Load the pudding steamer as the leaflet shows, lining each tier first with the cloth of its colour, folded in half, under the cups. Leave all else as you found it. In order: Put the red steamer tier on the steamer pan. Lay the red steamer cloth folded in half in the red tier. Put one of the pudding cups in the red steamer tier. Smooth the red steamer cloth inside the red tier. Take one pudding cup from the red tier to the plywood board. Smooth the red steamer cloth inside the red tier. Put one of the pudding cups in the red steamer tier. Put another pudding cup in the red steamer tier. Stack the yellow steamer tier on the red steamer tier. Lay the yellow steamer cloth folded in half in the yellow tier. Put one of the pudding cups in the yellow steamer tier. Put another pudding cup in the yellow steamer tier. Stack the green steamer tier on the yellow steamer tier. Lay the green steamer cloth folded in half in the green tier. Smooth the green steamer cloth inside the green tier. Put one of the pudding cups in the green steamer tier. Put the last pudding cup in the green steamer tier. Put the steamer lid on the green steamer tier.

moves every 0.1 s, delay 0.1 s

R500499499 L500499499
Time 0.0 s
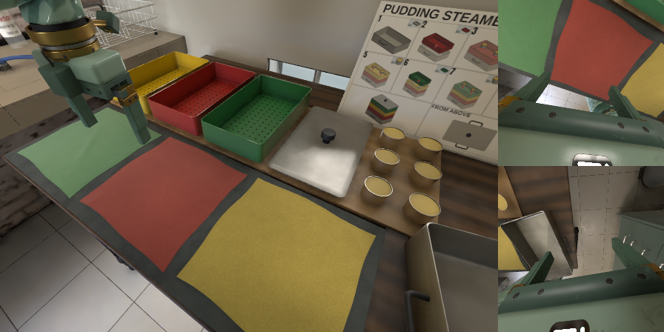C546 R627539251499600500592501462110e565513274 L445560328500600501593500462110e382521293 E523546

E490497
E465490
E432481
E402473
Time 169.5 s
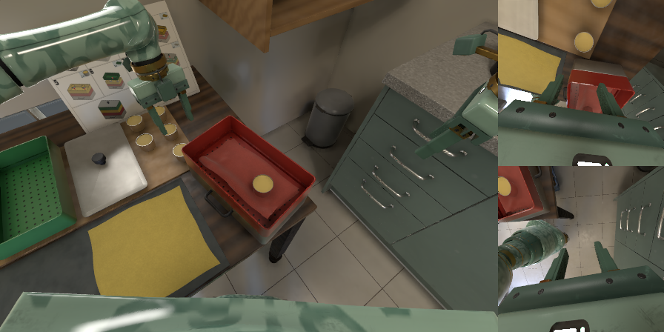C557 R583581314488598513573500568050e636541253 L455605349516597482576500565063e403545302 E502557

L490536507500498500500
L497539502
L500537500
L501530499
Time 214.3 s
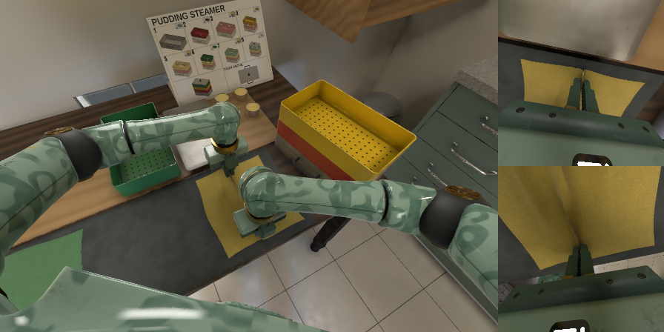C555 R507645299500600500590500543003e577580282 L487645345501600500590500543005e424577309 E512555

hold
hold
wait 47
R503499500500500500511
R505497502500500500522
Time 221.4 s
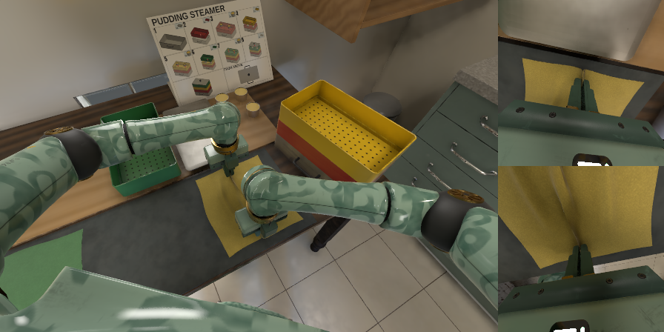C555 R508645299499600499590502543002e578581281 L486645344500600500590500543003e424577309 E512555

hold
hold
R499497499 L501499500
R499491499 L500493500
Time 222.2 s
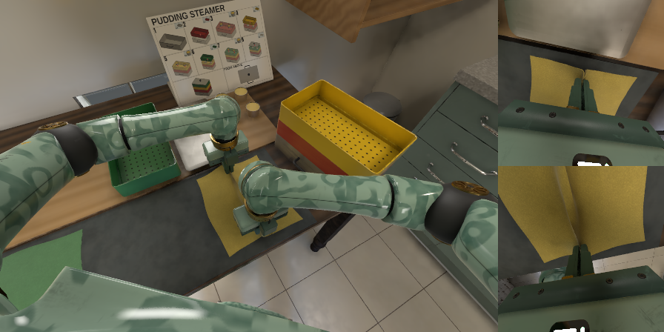C555 R508639299499600500590500543002e578578283 L487639344500600500590500543002e423574310 E512555

R500479500 L500479500
R500479500 L500479500
R500479500 L500479500
R500479499 L500479499
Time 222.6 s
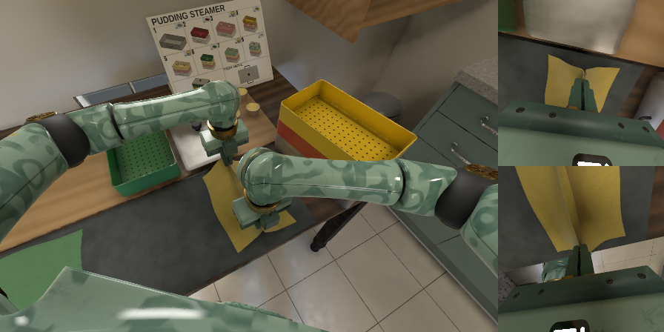C555 R508629299499600500590500543002e579571286 L487630344500600500590500543002e421570311 E512555

R500479500500500499500 L500479499
R500479500 L500479500
R500481500e500489504 L499481500
R500482499 L500481499
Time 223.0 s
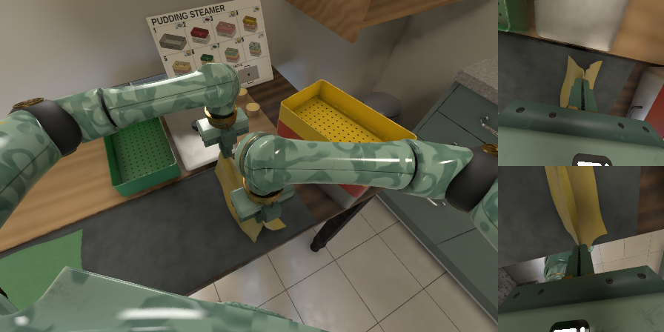C555 R508620299500600501590500543002e579564289 L487620344500600500590500543002e420565313 E512555

R500477499 L500476500
R500470500 L500470500
R500466500 L500467499
R500466500 L500467499
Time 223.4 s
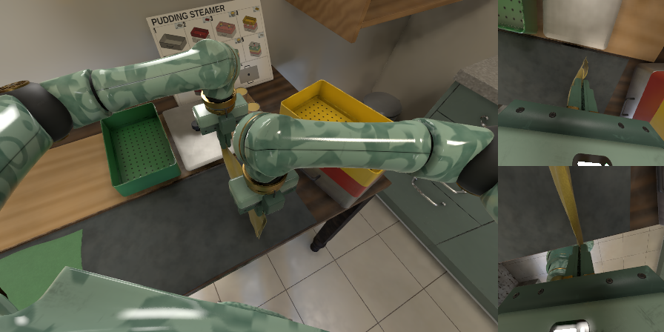C555 R508610299500600501590500543002e579556292 L487610344500600500590499543002e419558315 E512555

R500467500e500475504 L500467500
R500467500e499476503 L500467500
R500467499e498474503 L500467500
R500467499e498473502 L500467500
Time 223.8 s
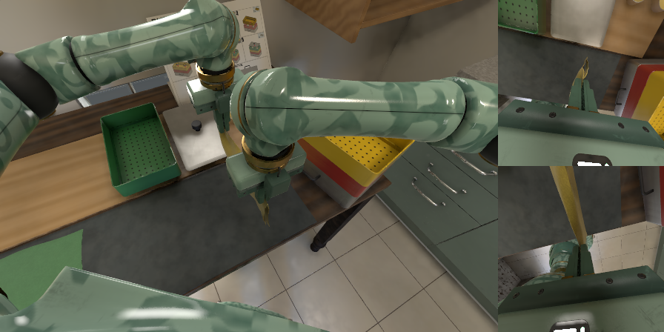C555 R508595299500600501590500543002e579545294 L487595344501600500590499543002e419549317 E512555

R500467500e500473500 L499467500
R500467500e499473499 L500466499
R500467499e500472498 L500466499
R499467500e498475498 L500468500
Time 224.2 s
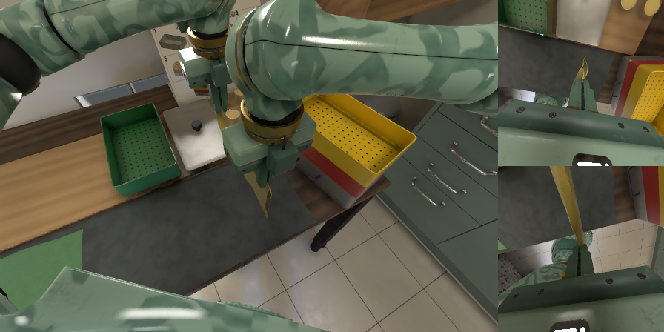C555 R508580299500600501590500543002e579532294 L487580344501600500590499543002e419538318 E512555

R500470500499501500500 L500470500
R500474500 L500474500
R500480500 L500480499e504488500
R500486499 L500486499
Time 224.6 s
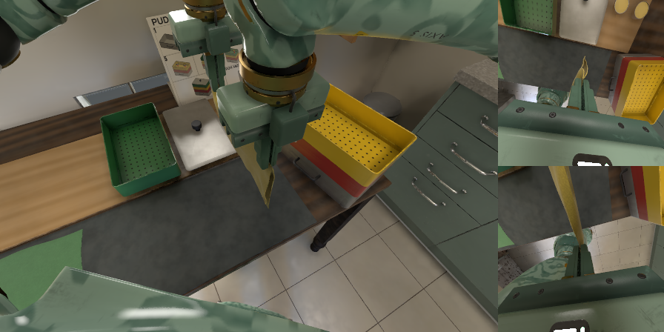C555 R508567299500600500590500543002e579522293 L487567344501600500590500543002e420529318 E512555

R500492499 L500492500
hold
hold
hold
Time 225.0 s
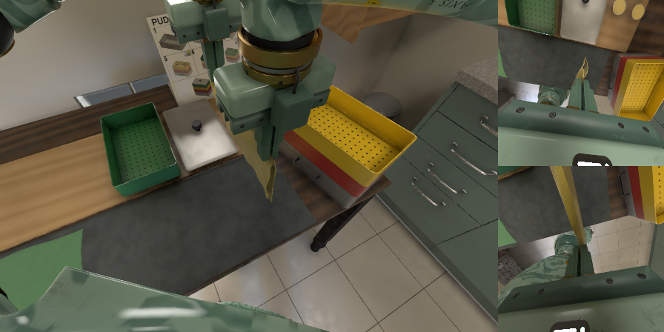C555 R508563299500600500590500543002e579518292 L486563344500600500590500543002e421527318 E512555

hold
hold
B501499501
B503493503
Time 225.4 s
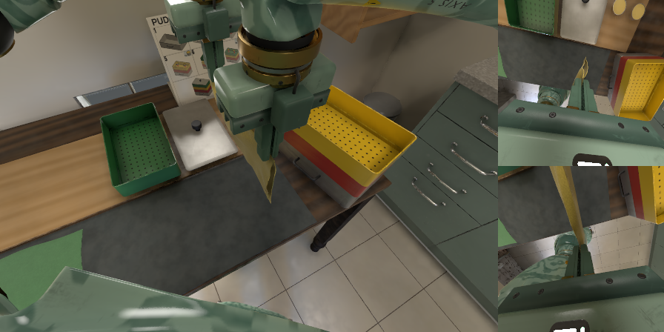C555 R508563299500600500590500543002e579518292 L487563344500600500590500543002e421527318 E512555

R500500500 B506486506
B510479509
B514472512
B517466516
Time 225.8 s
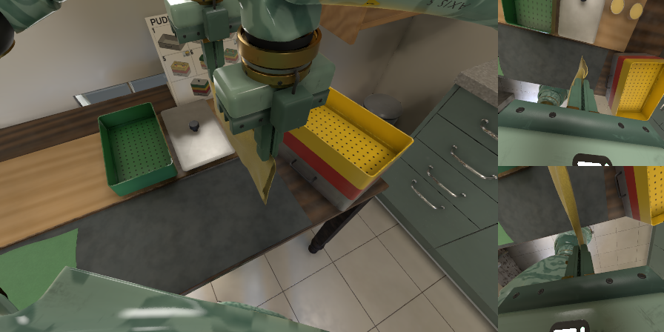C555 R508563299500600500590500543002e579518292 L487563344501600500590499543002e421527318 E512555

B519460518
B521456520
B523453521
B524450522
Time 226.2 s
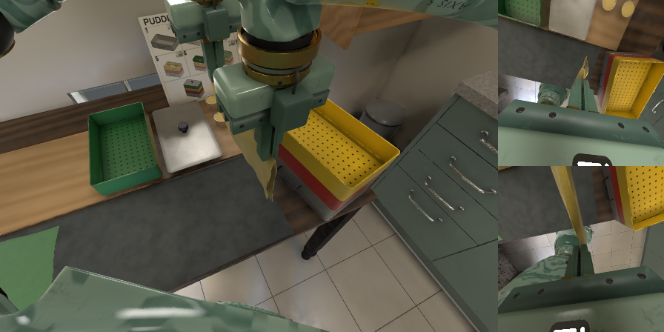C555 R508563299500600500590500543002e579519292 L487563344501600500590500543002e421527318 E512555

B525449523
B525449523
B524450523
B523452522
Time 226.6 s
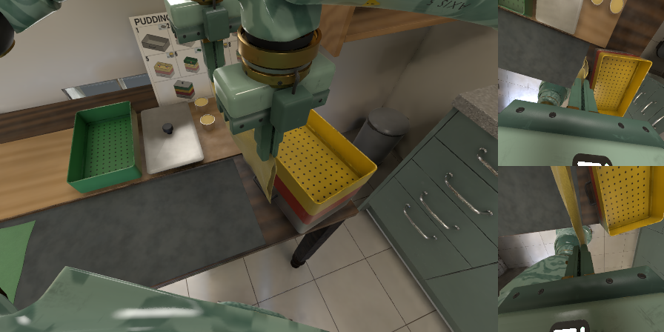C555 R508563299500600500590500543002e578518292 L486563344500600500590500543002e421527318 E512555

B522455520
B519460518
B517465515
B514471513
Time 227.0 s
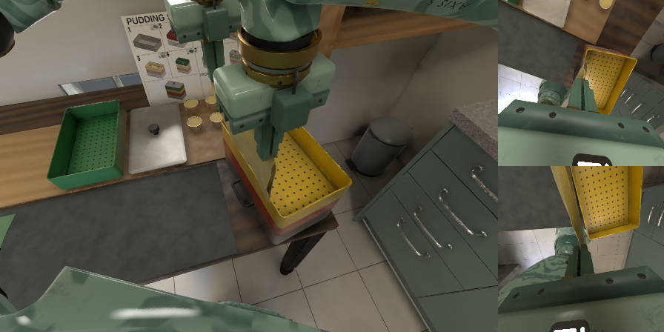C555 R507563299500600500590500543002e578518292 L486563344500600500590500543002e420527318 E512555

B510478510
B507485506
B504492503
hold
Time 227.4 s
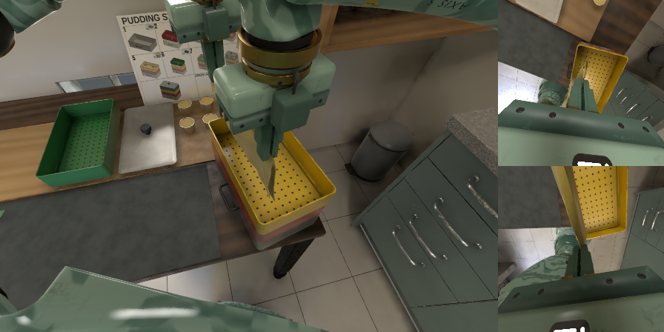C555 R508563299500600500590500543002e578519292 L486563344500600500590500543002e420527318 E512555

hold
hold
hold
hold
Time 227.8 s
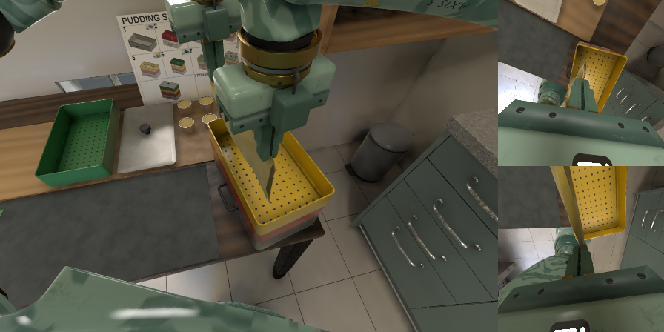C555 R508563299500600500590500543002e579519292 L487563344501600500590500543002e421527318 E512555

hold
hold
hold
hold
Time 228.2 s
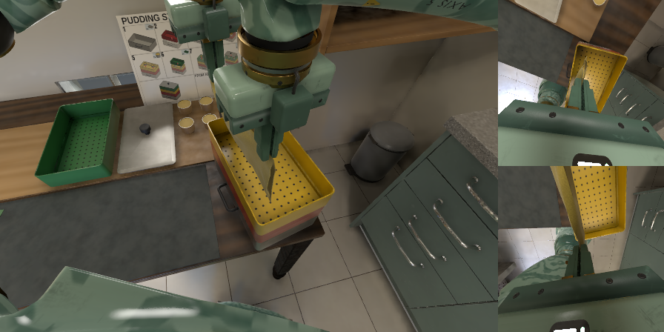C555 R508563299500600500590500543002e579519292 L487563344500600500590500543002e421527318 E512555

hold
hold
hold
hold
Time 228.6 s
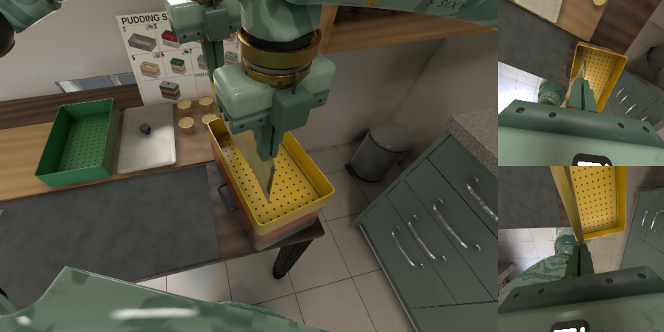C555 R508563299500600500590500543002e579519292 L487563344500600500590500543002e421527318 E512555

hold
hold
hold
hold
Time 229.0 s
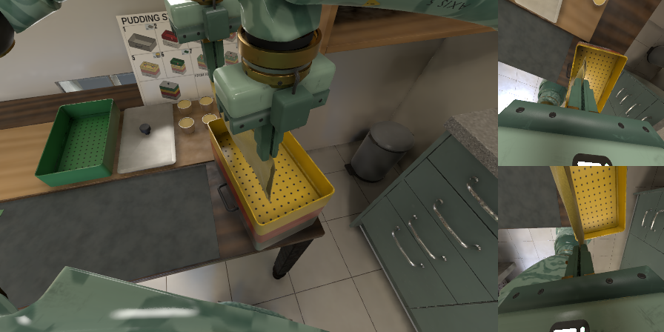C555 R508563299500600500590500543002e579519292 L487563344500600500590500543002e421527318 E512555

R500504499 L500504499
R499509499 L500510499
R499514500 L499517500
R499518500 L498521500
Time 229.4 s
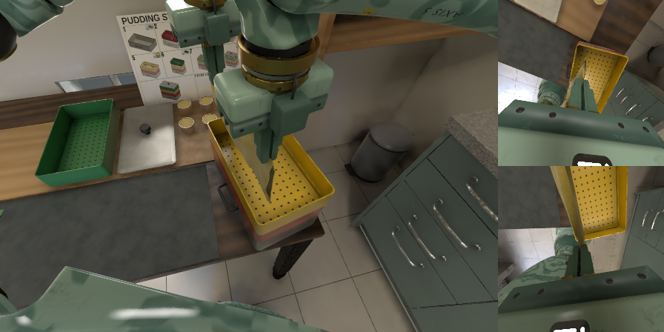C555 R507565299500600500590500543002e578520292 L487565344500600500590500543002e421528318 E512555

R499520499 L499522500
R499519499 L499521499500501500500
R499518499e501516502 L499520499
R499515500e500516502 L499517500
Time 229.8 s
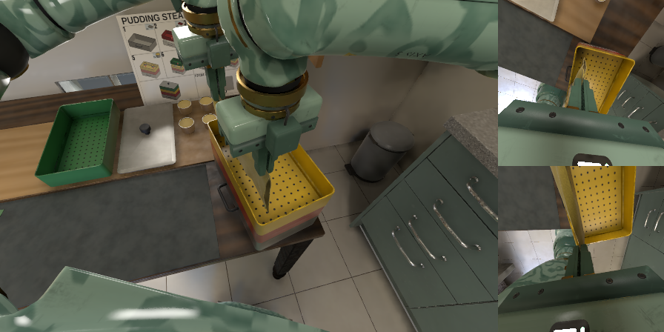C555 R507573299500600500590500543002e578526293 L486575344500600500591500543002e419535318 E512555

R500509500 L499511499
R500505499 L500506499
R500504499 L500504499
R499504499 L500505499
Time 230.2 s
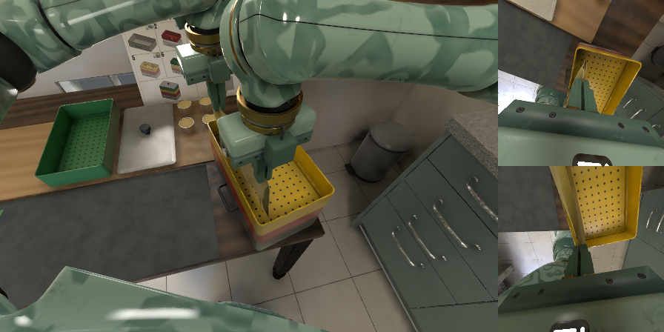C555 R507578299500600500590500543002e578531294 L486581344500600500591500542002e419539318 E512555

R499505499 L499506499e500508500
R500505499 L499507499
R500505499 L499507500
R500505499 L500506499
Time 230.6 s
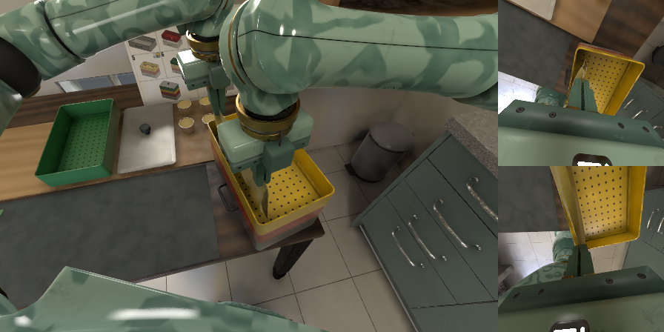C555 R507581299500600500590500543002e578532294 L486584344500600500591500542002e418541318 E512555

R500505499 L500506499
R500505500 L500506500
R501505500500501500500 L501504500
R503505501 L502503500
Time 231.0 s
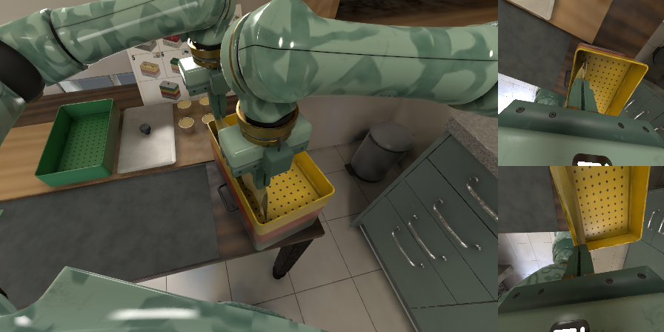C555 R507583299500600500590500543002e578534294 L485587344500600500591500542002e418543318 E512555

R504505501 L503503501
R504505501 L503503501
R503505501 L502503500
R502505500 L501503500
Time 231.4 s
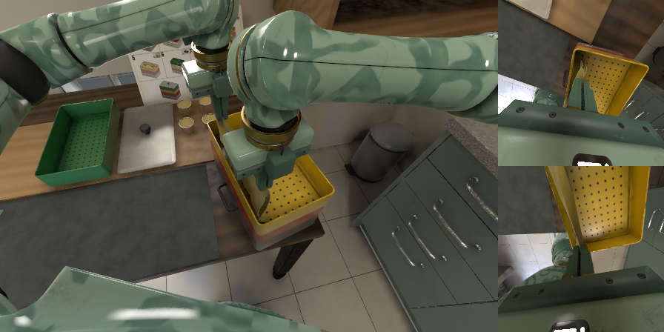C555 R508586299500600500591500542002e580536294 L487588345500600500591500542002e419544318 E512555

R499505499 L500502499
R497504498 L498501499
R496504498 L497501499
R496504498 L498501498
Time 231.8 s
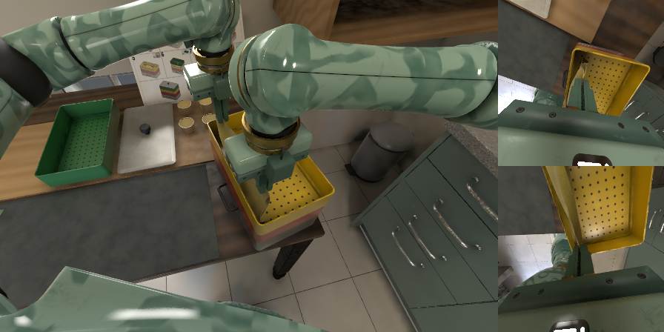C555 R508588299500600500591500542002e579538294 L486589345500600500591500542002e419545318 E512555

R498503498
R499501498 L499500499
R499500499
hold
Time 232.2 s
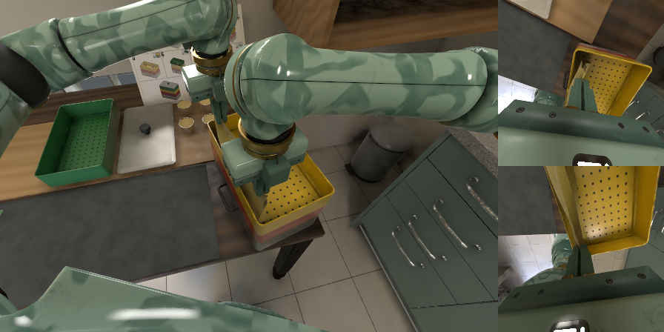C555 R507589299500600500591500542002e578539294 L486590344500600500591500542002e418545318 E512555

hold
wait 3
L500499499
R501500499
hold
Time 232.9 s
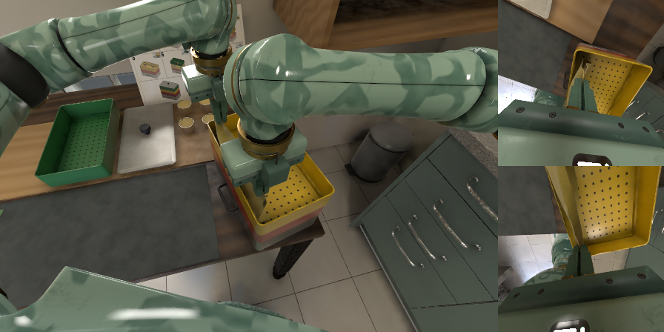C555 R507589299500600500591500542002e578539294 L486590344500600500591500542002e418545318 E512555

hold
hold
hold
hold
R500496500 L500497499
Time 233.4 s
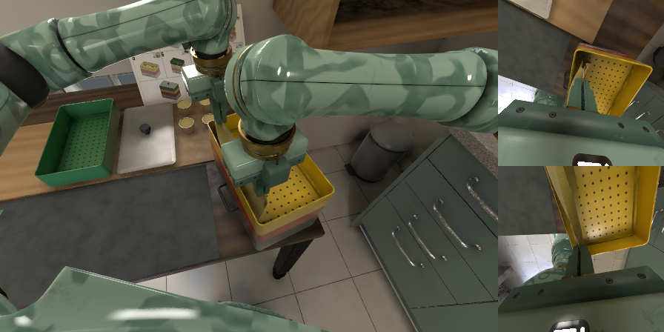C555 R507589299500600500591500542002e579539294 L486590344500600500591500542002e418545318 E512555

R499492500e499498500 L499495499
R499488499 L499493499
R499486499 L499491499
R499484499 L499490499
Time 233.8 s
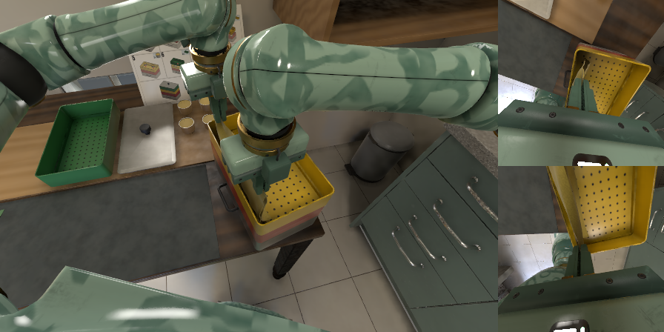C555 R507587299500600500591500542002e578537294 L486588344500600500591500542002e418544318 E512555

R499485499 L498491499
R498486499 L498491499
R498488498 L497491498
R497491498 L497493498
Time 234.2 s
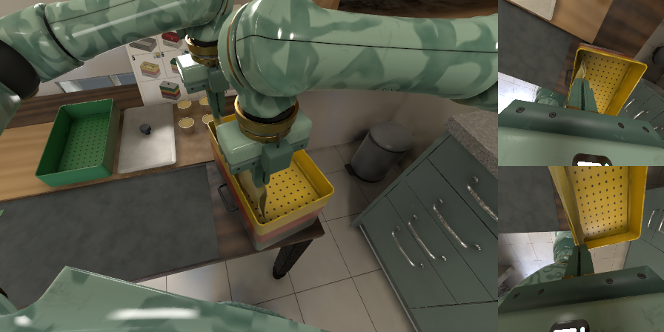C555 R506580299500600500591500542002e578532294 L485584344500600500591500542002e418541318 E512555

R497495498 L498495498
R499498499 L499498499
R502501500 L501501501
R504504501 L504504501
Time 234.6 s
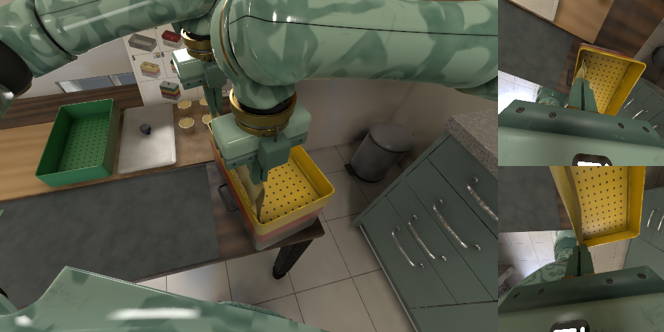C555 R505578298500600500591500542002e577529294 L484582343500600500591500542002e417540318 E512555

R505505502 L505505501
R506504502 L506504502
R506504502 L506503503e507506502
R506504502 L507503503
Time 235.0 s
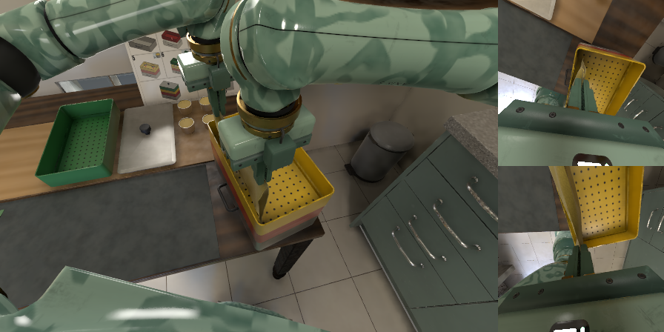C555 R507580299500600500591500542002e579531294 L486584344500600500591500542002e419541318 E512555

R507503503 L507503503
R507502503 L506502502
R507503502e505508499 L506502502501500500500
R506503502e506507499 L506503503
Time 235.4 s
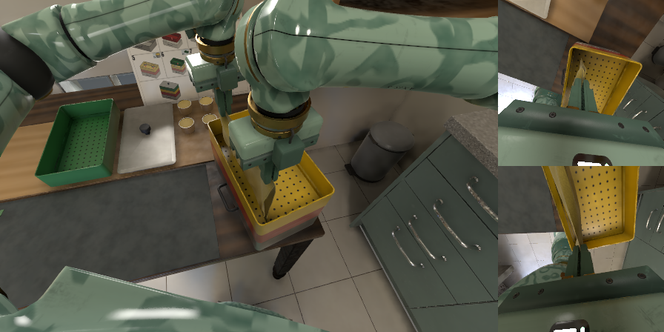C555 R510581300500600500591500542002e582532293 L489585346500600500591500542002e422543319 E512555

R506503503e507504498 L507503503
R507502503e506503498 L507502502
R507502502 L506502502
R506503502 L506503502
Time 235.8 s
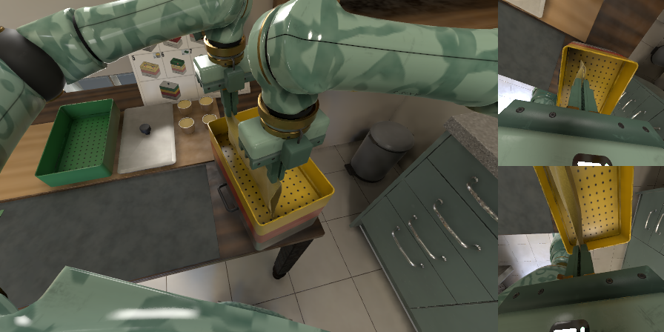C555 R513583302500600500591500542002e584535293 L492587347500600500591500542002e425544320 E512555

R505502502 L505502502
R504501501 L504501502
R502501500 L503500501
hold
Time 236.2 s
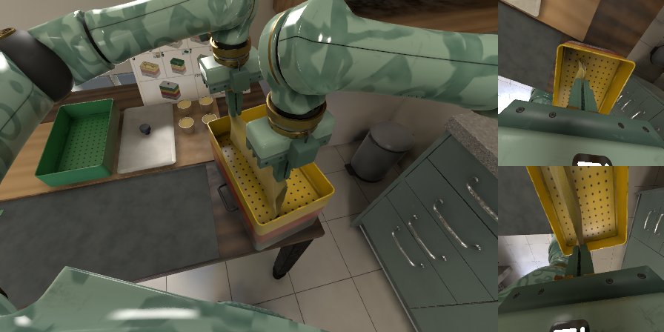C555 R515584303500600500591500542002e586536292 L494588348500600500591500542002e427544320 E512555

hold
hold
hold
R501501500 L500500500
R501503500
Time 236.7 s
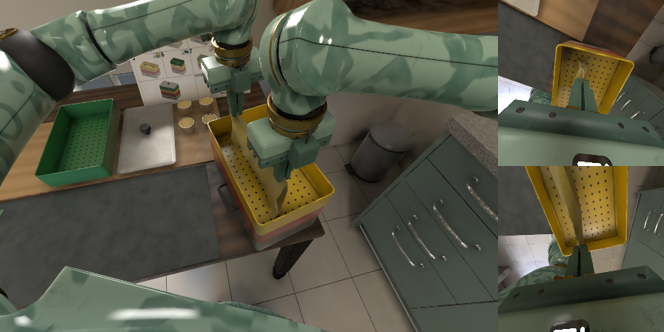C555 R516584303500600500591500542002e586536292 L494588348500600500591500542002e428544320 E512555

R502506500 L501500500
R501507500
R499505499 L498499498
R496503498 L495498497
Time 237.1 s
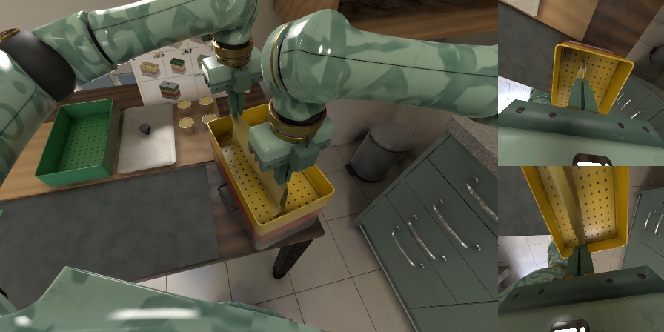C555 R516587303500600500591500542002e587538292 L495588348500600500591500542002e428544320 E512555

R493501496 L494496496
R492500495 L493496496
R492500495 L492496496
R492500496 L492496496
